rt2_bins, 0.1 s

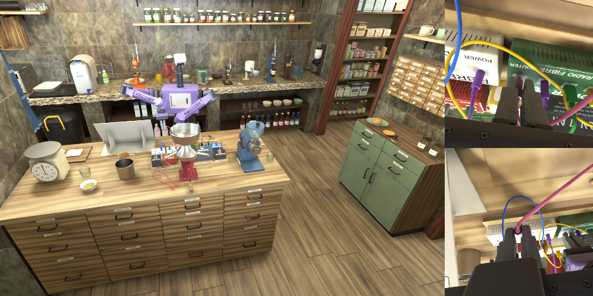R 494 -115 149, 50 11 -86, -23 97 -1, 11. L 654 54 82, 54 9 -84, -17 99 0, 11. Base. Camera 2385 272 1128, -85 5 -53, 5 100 1

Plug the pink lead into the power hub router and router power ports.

0 128 128 128 128 128 128 255 128 128 126 128 128 128 255 128 128 128
